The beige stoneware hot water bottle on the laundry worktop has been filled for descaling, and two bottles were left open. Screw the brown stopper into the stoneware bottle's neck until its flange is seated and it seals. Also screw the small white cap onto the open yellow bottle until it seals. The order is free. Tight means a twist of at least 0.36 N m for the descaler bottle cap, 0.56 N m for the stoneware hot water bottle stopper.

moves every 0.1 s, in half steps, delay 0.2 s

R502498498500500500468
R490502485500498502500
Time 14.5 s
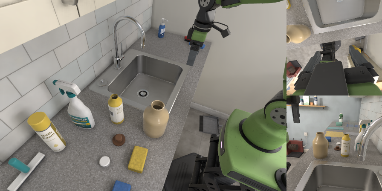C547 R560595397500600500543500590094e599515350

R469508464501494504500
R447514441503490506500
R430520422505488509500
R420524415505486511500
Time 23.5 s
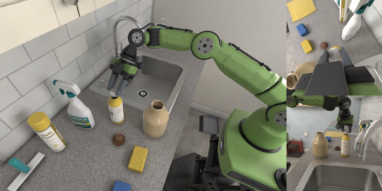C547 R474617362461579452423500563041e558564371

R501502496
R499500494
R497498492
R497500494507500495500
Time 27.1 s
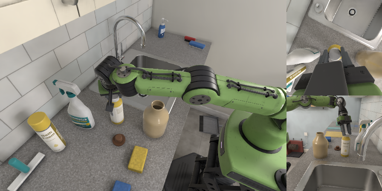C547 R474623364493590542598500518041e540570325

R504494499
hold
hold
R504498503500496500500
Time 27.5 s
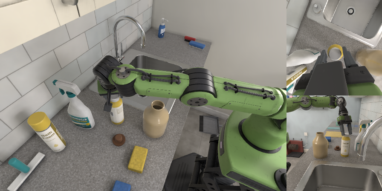C547 R474622364493591542599500517054e540570325

R501500504502472502500
R499500504504442503500
R502496500508424503500
R498494498507410505500e554404562
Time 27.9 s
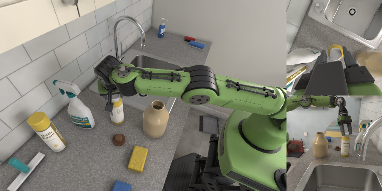C547 R473623364487590541595500531054e544559326

R497494494507400507500
R497494492505396509500
R499498490503394510500
R501496492501394510500
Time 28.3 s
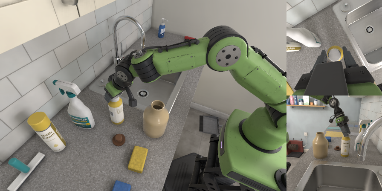C547 R473623364459587527553499585054e555542340

R503496492499394510500
R505496493495394509500
R505496495493398509500
R506498499495414507500
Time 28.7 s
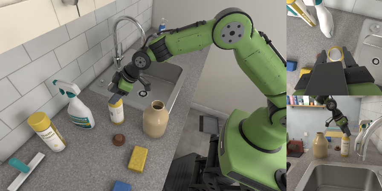C547 R472622361446583488478500597054e560545357

R508500501497432506500e482600556
R508500499495440505500e477610537
R510500501496454503460e474602517
R508502503498478502460e482560502
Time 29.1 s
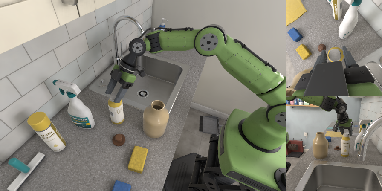C547 R473622360460580456426500567054e556565370

R506502499498494500460e492526499
R504498499500500500460e496508497
R506498501500500500490e498508500
R504498501500500498490e498504500
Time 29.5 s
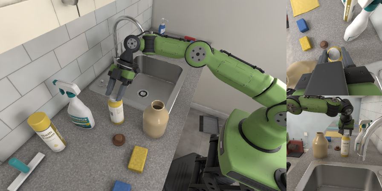C547 R473622360466579449416500555041e554572370

R504498501500500498490e498504500
hold
hold
hold
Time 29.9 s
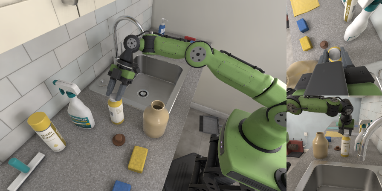C547 R473622360466579449416500555041e554573370

hold
hold
hold
hold
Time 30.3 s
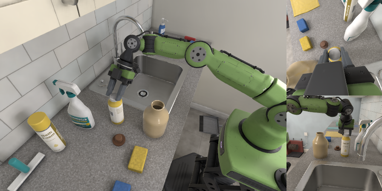C547 R473622360466579449416499555041e554573370

R506500499
hold
hold
hold
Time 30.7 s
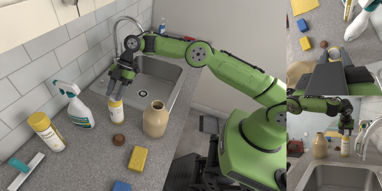C547 R473622360466579449416499555041e554572370

R506506501
R504512501500504498500
R502516500500526498500
R500520500498548498500e526416489
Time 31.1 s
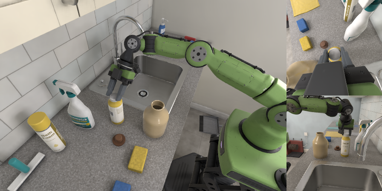C547 R473622360465579449417499555041e554572370

R500522502498562498500e520406468
R500524502499574496500
R501528504499584494500
R503528506499586494500
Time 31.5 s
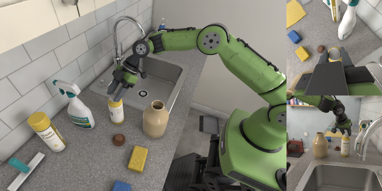C547 R473622361445577468449499586041e560551364

R503530506499588494500
R505532507499588494500
R505534507497588494500
R507536507497588494500
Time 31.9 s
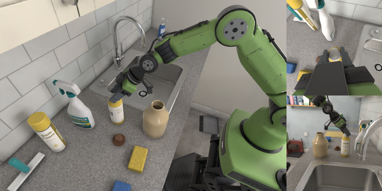C547 R472622362436577508511499599041e561539349

R507538505497588494500
R507538507495588493500
R509540505495578493500
R508540503495548493500
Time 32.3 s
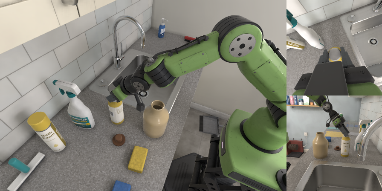C547 R473622364453577544570501572041e552544332

hold
R506538501495502493500
hold
R504540501
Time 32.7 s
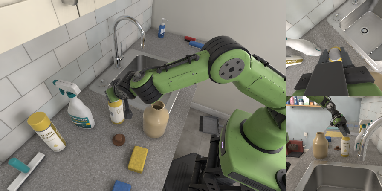C547 R473623364463577553583502555041e549549327

R504542501
R506546501495502491500
R506546501495516491500
R506546503495528491500
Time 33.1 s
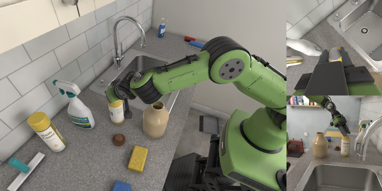C547 R473623364464577553584502555041e548550326

R508544503495534491500
R508538503495534495500
R507534505494534497490
R507534505495536495490
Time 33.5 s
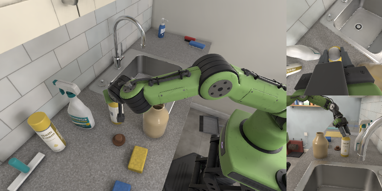C547 R474624364478577560594501534040e543561320

R504534503494536497490
R503534496494530497500
R502532498496518497500
hold
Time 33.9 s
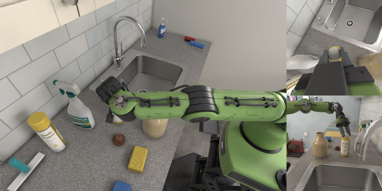C547 R475624364494578563600501509039e539581317

hold
hold
hold
R500520500
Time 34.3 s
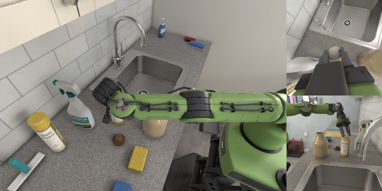C547 R475624364495577563600501507039e539582318

R500506500
R500496500
R502486500496500499514
R504484501
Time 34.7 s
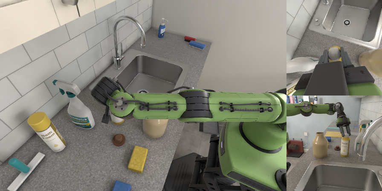C547 R475624364496578562600500506039e539581318

hold
hold
hold
R504500501
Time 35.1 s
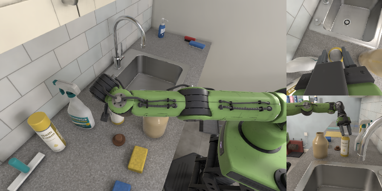C547 R475622364496579562600500506053e539580318

R502498502500496500500
R501486506498478502500e510442487
R501472506500458500500e527382494
R504466503502446498500
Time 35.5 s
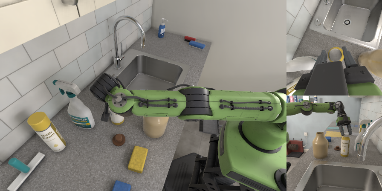C547 R474622365492579560599501513053e540575317

R500478498502436500500
R497490496500430500478
R497496492498428500500
R497498492498426502500
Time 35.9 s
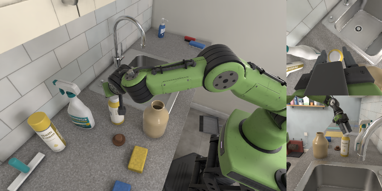C547 R473618365466579552583499556053e550547326

R499502492498424502500
R501506494498430500500
R500502498498456500500
R502500500
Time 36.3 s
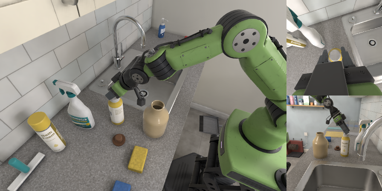C547 R472618363444579527542499591031e559537339

hold
hold
R504498503500500500500
hold
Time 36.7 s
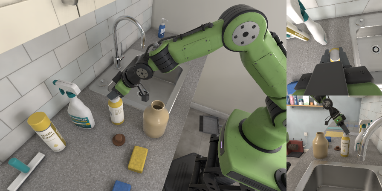C547 R472619363443579522536500593031e560537341

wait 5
R502498502
hold
hold
R502508502
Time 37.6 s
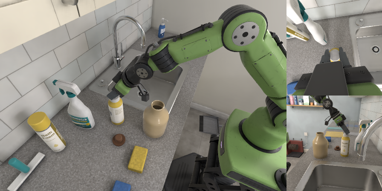C547 R472619363443579522536500593031e560537341

R502520502
R504532501
R502540502498502498500
R502542502499512496500
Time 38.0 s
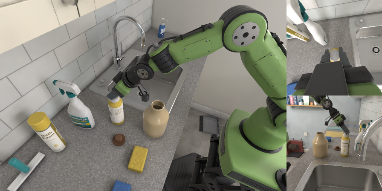C547 R472619363441577523536500593031e559537341

R503542504497526494500
R503542504497532492500
R503542504497532492500
R504542503497520494500
